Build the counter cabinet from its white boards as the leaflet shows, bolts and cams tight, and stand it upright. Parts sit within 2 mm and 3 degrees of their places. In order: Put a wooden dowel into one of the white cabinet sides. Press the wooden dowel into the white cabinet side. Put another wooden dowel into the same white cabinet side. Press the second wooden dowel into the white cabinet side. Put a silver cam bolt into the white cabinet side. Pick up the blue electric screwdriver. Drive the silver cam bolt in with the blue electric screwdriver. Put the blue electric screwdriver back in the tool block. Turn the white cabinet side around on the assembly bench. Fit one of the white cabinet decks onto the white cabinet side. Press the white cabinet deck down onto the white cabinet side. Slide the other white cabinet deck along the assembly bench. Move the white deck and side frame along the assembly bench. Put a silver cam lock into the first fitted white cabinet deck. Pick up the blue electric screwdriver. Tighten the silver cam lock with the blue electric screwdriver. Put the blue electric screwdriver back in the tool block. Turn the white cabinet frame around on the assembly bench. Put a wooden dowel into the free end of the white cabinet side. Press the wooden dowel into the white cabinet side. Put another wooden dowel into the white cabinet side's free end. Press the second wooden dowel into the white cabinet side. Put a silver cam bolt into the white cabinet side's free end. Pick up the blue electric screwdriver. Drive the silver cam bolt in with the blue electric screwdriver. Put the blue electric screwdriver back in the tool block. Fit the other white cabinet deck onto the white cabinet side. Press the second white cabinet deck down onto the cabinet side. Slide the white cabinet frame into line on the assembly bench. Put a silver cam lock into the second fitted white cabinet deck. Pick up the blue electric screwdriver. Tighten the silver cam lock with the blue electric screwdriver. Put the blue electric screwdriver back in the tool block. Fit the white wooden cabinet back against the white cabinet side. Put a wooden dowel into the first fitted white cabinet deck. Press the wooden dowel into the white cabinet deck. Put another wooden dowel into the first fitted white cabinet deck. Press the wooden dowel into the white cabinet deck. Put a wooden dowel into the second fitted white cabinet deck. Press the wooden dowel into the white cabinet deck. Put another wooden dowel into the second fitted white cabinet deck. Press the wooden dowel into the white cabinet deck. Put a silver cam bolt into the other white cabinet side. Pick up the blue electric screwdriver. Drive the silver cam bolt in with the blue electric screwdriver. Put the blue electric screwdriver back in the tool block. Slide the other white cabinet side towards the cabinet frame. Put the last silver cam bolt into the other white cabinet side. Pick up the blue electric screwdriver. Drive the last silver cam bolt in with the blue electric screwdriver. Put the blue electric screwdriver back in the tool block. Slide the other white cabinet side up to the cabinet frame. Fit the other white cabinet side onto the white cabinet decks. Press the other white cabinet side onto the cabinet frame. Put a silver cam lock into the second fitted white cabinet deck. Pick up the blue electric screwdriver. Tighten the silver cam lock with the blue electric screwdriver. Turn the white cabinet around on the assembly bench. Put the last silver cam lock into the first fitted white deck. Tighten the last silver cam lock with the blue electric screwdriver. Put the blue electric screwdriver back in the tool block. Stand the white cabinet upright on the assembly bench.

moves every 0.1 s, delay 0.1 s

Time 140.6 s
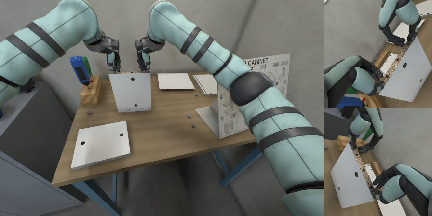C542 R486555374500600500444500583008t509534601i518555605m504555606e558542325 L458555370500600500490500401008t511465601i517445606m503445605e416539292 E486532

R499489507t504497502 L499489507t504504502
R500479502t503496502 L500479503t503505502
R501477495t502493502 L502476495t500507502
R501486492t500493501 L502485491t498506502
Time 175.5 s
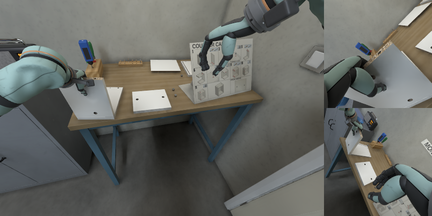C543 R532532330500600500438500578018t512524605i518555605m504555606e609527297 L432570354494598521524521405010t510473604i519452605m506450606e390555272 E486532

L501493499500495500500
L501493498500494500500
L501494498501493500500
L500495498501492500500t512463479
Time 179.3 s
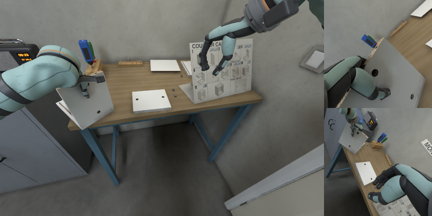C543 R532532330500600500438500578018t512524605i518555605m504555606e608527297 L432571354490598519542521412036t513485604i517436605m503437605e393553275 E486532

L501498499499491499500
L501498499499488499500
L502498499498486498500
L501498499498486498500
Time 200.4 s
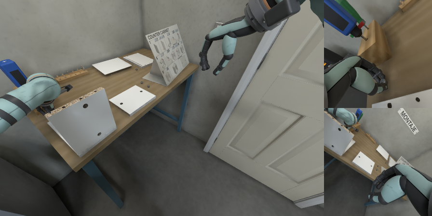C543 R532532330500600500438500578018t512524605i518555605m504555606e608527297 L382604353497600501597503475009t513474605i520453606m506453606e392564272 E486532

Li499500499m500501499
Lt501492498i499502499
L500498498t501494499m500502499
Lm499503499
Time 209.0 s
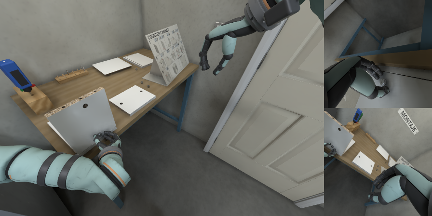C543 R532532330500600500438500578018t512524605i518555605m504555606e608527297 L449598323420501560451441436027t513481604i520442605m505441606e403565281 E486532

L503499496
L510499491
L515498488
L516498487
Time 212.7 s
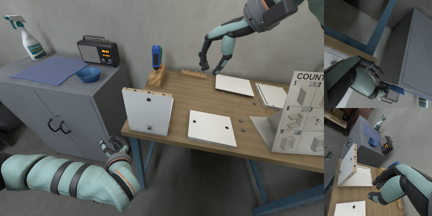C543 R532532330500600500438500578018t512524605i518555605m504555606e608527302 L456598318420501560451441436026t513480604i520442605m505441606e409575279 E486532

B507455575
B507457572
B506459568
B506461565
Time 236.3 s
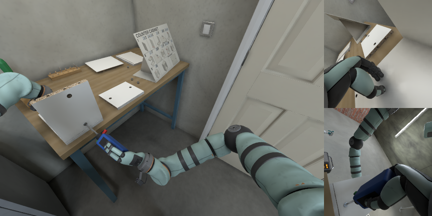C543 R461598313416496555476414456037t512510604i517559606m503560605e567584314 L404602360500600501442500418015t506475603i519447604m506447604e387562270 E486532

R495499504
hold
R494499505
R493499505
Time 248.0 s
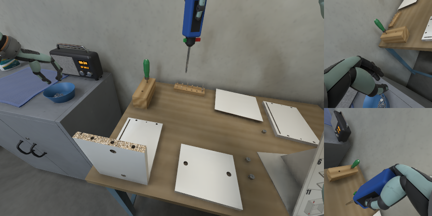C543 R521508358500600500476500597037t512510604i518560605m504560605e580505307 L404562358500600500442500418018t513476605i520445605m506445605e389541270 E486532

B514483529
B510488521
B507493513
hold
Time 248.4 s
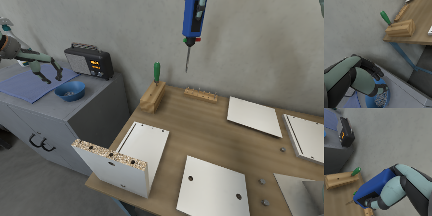C543 R521508358500600500476500597037t512510604i518560605m504560605e580505304 L404562358500600500442500418018t513476605i520445605m506445605e389541270 E486532

hold
hold
hold
hold
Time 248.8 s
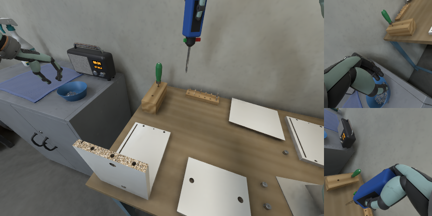C543 R521508358500600500476500597037t512510604i518560605m504560605e581505305 L404562358500600500442500418018t513476605i520445605m506445605e390541271 E486532

hold
R493502505501506500500
R484508510502513500500
R474521516502516501500
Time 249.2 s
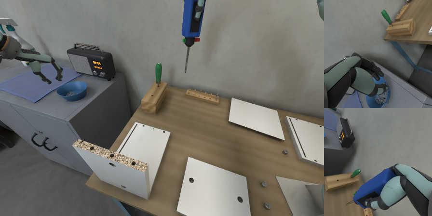C543 R519509360500600501483499598037t512510604i518560605m504560605e577505306 L404562358500600500442500418018t513476605i520445605m506445605e389541271 E486532

R467533521502518501500
R466541523502518501500
R467544523503517501500
R470545521503517500500
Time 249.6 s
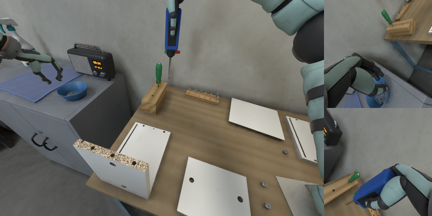C543 R505525370499600503509497600037t512510604i518560605m504560605e563509311 L404562358500600500442500418018t513476605i520445605m506445605e390541271 E486532

R473545518503516501500
R480539513502513501500
R488530507502510501500
R496516502502506500500
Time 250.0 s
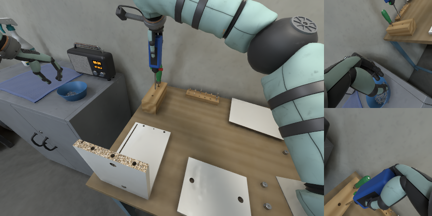C543 R495544378500600506530494595037t512510604i518560605m504560605e551516315 L404562358500600500442500418018t513476605i520445605m506445605e390541271 E486532

hold
hold
hold
hold
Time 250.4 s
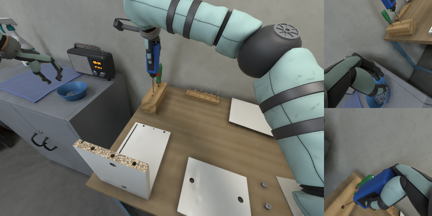C543 R494547379500600507534493594037t512510604i518560605m504560605e550517315 L404562358500600500442500418018t513476605i520445605m506445605e390541271 E486532

R501498499
hold
R501497499
hold
hold
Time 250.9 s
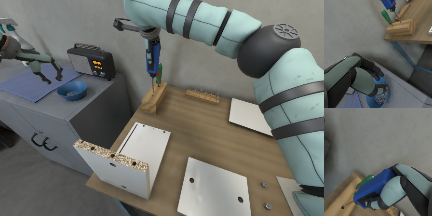C543 R494547379500600507533493594037t512510604i518560605m504560605e550517315 L404562358500600500442500418018t513476605i520445605m506445605e390541271 E486532

hold
R501500495
R500502493
R500501494
hold
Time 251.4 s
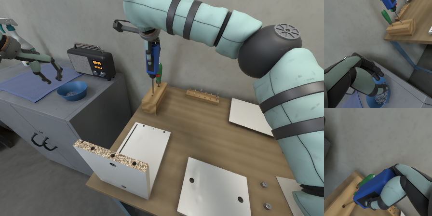C543 R493548378500600507533493594037t512510604i518560605m504560605e551517315 L404562358500600500442500418018t513476605i520445605m506445605e390541271 E486532

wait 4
R501497498
hold
hold
hold
R500498498
R500500498
R501501498
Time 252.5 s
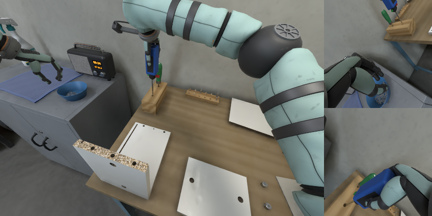C543 R493548377500600507533493594037t512510604i518560605m504560605e551517315 L404562358500600500442500418018t513476605i520445605m506445605e390541271 E486532

R502502498
R502502498
R501501498
R501500498
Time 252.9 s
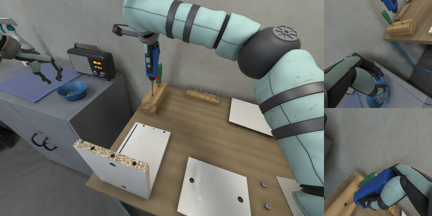C543 R493550377500600507534493594037t512510604i518560605m504560605e551518315 L404562358500600500442500418018t513476605i520445605m506445605e390541271 E486532

R501499498
hold
hold
R502507499
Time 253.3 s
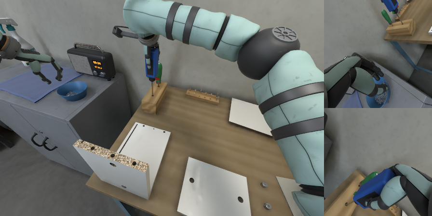C543 R493551377500600507534493594037t512510604i518560605m504560605e551518315 L404562358500600500442500418018t513476605i520445605m506445605e390541271 E486532

R502516499
R501520498
R501529500499500500500t502516498m499492498
R501524501
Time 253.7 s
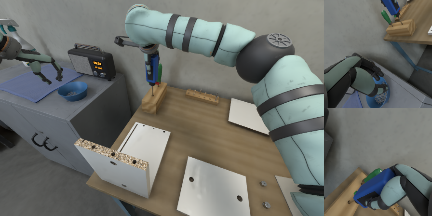C543 R493560378500600508533493594037t512511604i518560605m504561605e552522317 L404562358500600500442500418018t513476605i520445605m506445605e390541272 E486532

R502517499
R501507496
R501500496
hold
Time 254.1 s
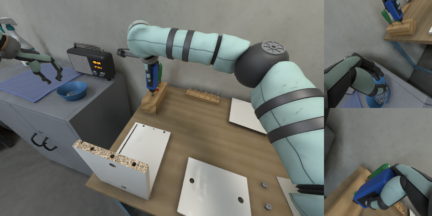C543 R493565377500600507533493594037t512511604i518560605m503561605e553525318 L404562358500600500442500418018t513476605i520445605m506445605e390541271 E486532

hold
R501498499t500511499i499490497m501494498
Rt500504500i500497500m500498500
Rt500499500i500501500m500501500
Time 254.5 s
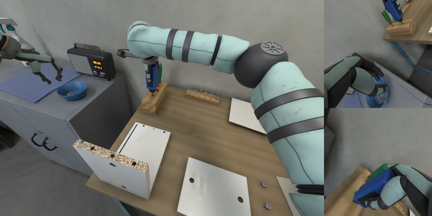C543 R493566377500600507533493594038t512511604i518561605m503561605e553525318 L404562358500600500442500418018t513476605i520445605m506445605e390541271 E486532

Rt500499500i500501500m500501500
Rt500498500i500501500m500502500
Rt500498500i500502500m500502500
Rt500494500i500507500m500507500
Rt501489500i500515499m500512499
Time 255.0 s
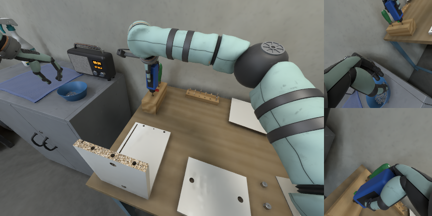C543 R493565377500600507533493594043t512508604i518564606m503564606e553525318 L404562358500600500442500418018t513476605i520445605m506445605e390541271 E486532

Rm500512499
Rt500496500i500508499
Rt500501500i500502500m500503500
Rt500503500
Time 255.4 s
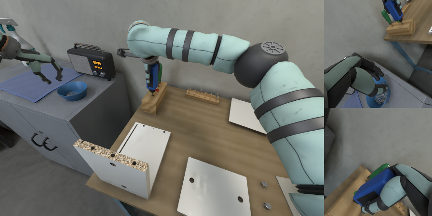C543 R493565377500600507533493594065t513500604i518577605m503577605e553525318 L404562358500600500442500418018t513476605i520445605m506445605e390541271 E486532

hold
hold
R501496499
R501486499
R501475498
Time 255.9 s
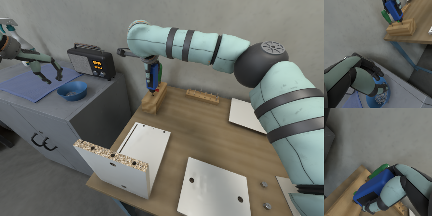C543 R493563377500600507533493594063t513502604i518577605m503577605e553524318 L404562358500600500442500418018t513476605i520445605m506445605e390541271 E486532

R502470498
R502468499
R501469499
R501471498
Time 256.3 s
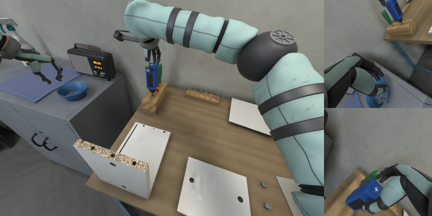C543 R493550377500600507534493594063t513502604i518577605m503577605e551518316 L404562358500600500442500418018t513476605i520445605m506445605e390541271 E486532

R501482498
R501493499
R501498499
hold
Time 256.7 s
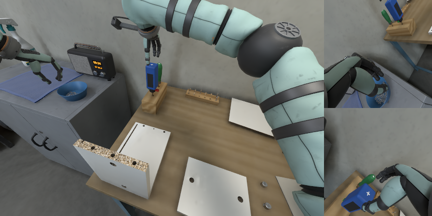C543 R493546377500600507533493594063t513502604i518577605m503577605e550516315 L404562358500600500442500418018t513476605i520445605m506445605e390541271 E486532

hold
hold
B498498504
B491492514
B481484528
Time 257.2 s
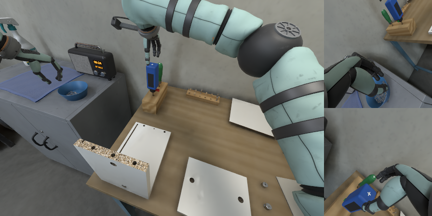C543 R493546377500600507533494594063t513502604i518577605m503577605e551516314 L404563358500600499442500418018t513476605i520445605m506445605e391541270 E486532

B472476542
B464469554
B458463563
B455459569
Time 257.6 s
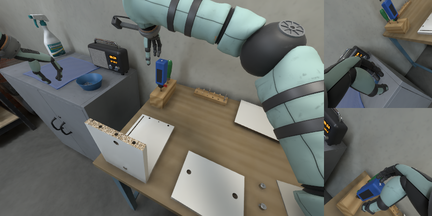C543 R494545377500600507533493594063t513502604i518577605m503577605e552516314 L405562357500600500442500418018t513476605i520445605m506445605e390541271 E486532

B455458571
B455458571
B458461566
B463466558
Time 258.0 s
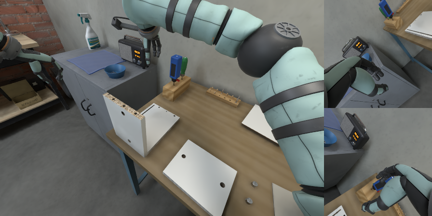C543 R493546378500600507534493594063t513502604i518577605m503577605e550517315 L404562358500600500442500418018t513476605i520445605m506445605e390541272 E486532

B469473548
B477481535
B486489520
hold
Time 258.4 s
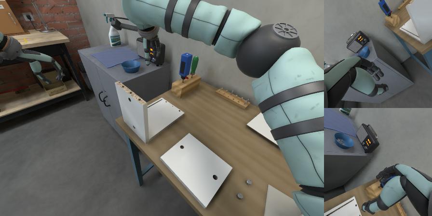C543 R493546378500600507533493594063t513502604i518577605m503577605e548517316 L404562359500600500442500418018t513476605i520445605m506445605e389542273 E486532

hold
hold
hold
hold
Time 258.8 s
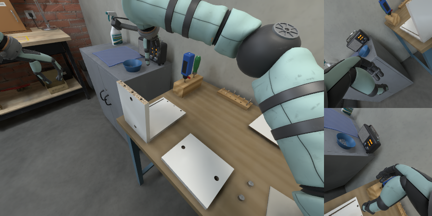C543 R493546377500600507534493594063t513502604i518577605m503577605e551516314 L404562358500600500442500418018t513476605i520445605m506445605e391541271 E486532

hold
hold
hold
hold
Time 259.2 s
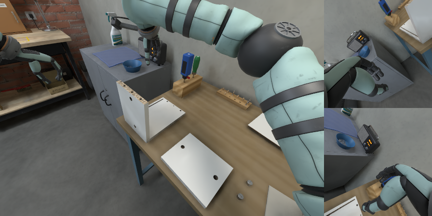C543 R493546377500600507533493594063t513502604i518577605m503577605e550516315 L404562358500600500442500418018t513476605i520445605m506445605e390541272 E486532

hold
R501491497500494500500t500505500i500495500m500496500
R501483495500487499500t500511500i500490500m500490500
R500476492499480498500t500504500i500498500m500499500
